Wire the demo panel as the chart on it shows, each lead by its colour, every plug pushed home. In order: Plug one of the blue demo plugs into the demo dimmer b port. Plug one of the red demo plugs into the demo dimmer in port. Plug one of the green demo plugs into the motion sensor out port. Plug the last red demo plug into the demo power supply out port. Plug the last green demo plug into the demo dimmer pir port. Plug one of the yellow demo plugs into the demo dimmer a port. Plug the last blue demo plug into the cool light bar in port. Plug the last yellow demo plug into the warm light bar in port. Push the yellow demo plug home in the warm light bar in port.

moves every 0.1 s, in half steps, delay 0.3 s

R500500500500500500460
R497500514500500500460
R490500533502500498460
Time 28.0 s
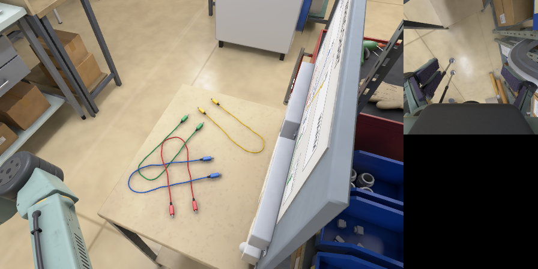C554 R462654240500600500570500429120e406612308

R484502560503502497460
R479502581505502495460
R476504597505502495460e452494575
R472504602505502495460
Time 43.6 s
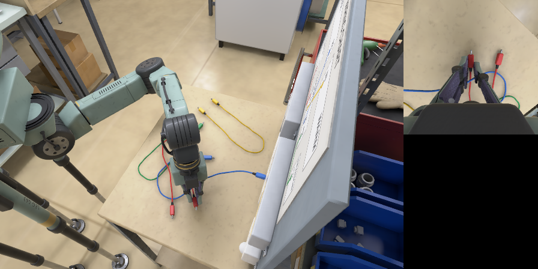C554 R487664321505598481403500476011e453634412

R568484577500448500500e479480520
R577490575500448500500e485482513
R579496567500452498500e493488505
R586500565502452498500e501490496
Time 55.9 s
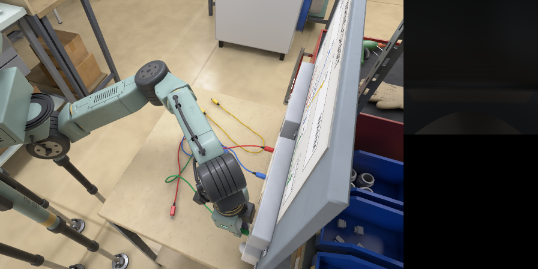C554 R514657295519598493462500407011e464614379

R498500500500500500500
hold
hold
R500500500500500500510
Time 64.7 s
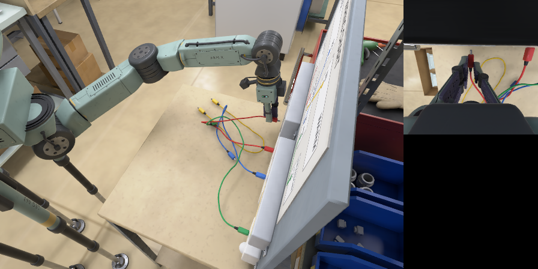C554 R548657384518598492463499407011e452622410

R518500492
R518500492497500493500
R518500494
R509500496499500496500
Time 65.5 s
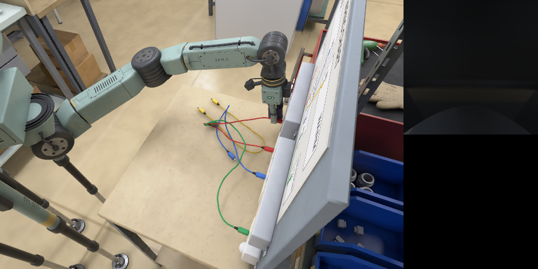C554 R552657383519598492463499407011e455622406

hold
hold
R498500500500500502510
R498500500500500502509
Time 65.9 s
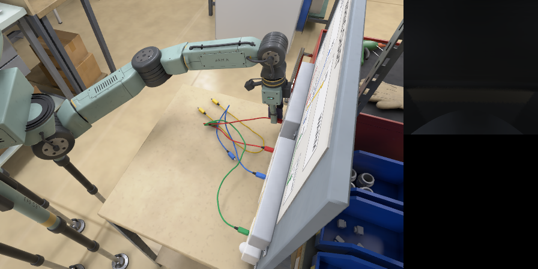C554 R552657383519598492463500407011e455622406

hold
hold
hold
hold
R486480507
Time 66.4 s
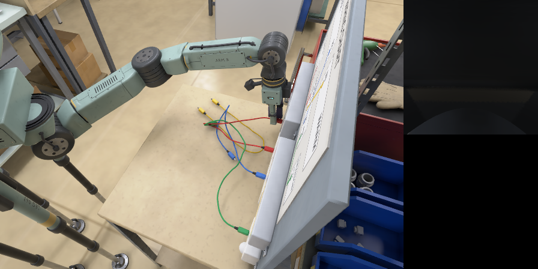C554 R551657383518598492463499407020e455622406

R466460513502496500500
R436448520503484505500e457464544
R411452523504472511500e445460551
R394460525502460517500e441462552
R387468526502452519500
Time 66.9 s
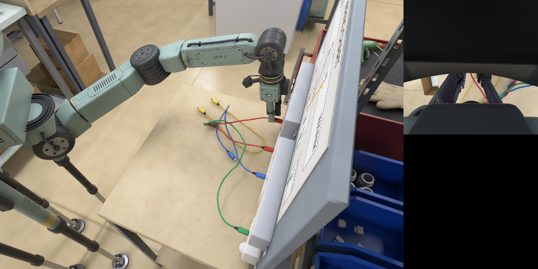C554 R548653384518598493464500407020e453620409

R382478522500444525500
R383492516498438528500e450484538
R394518506493426531500e457496535
R408542497490420533500e464510533
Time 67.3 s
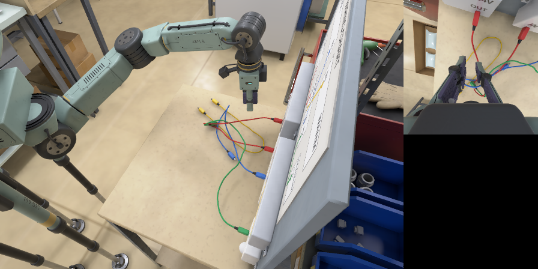C554 R528645389511599499489500401020e441613420

R432548493487430528500e477520528
R455540492489448522500e481518522
R477522495493472513500
hold
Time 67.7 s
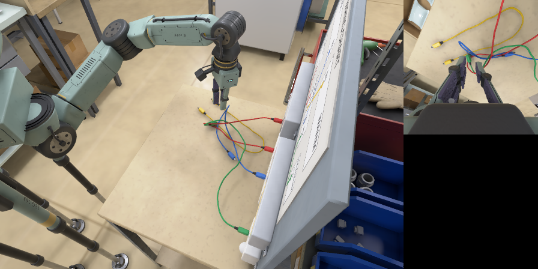C554 R506647391493600496538499407020e431612427

R500502498
hold
hold
hold
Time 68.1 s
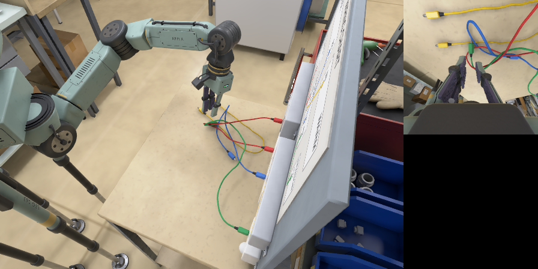C554 R500653390485598488559500419020e429614431

R500520500
R500542498
R498558498
R498558498
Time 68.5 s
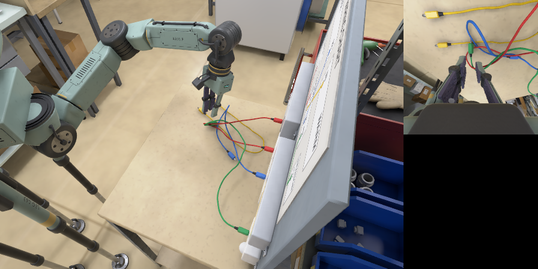C554 R500653389484598488559500419020e429614430

R500548500
R500538500e497512505
R500526500
R500516500
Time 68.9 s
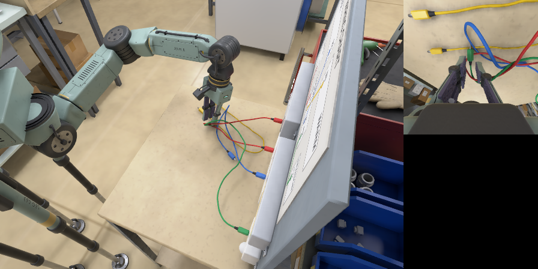C554 R500664389484598488559500419020e429619432

R500510500
hold
R502508498498500500480
hold
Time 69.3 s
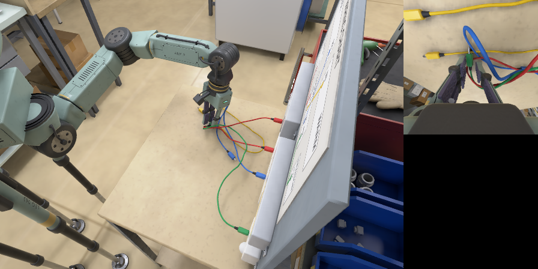C554 R500668389484598489559500419020e428621433

hold
hold
hold
hold
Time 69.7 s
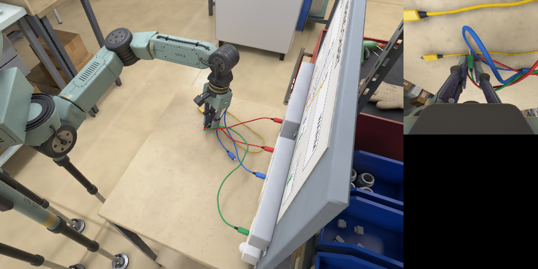C554 R500670389484598488559499419012e428622433

hold
hold
hold
hold
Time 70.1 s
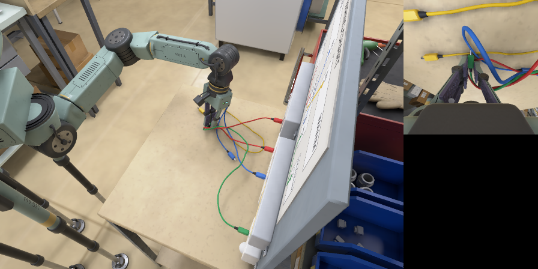C554 R500670389485598488559499419011e428622434

R500478500
R500452500
R500422498
R498410491502504500500e507452479
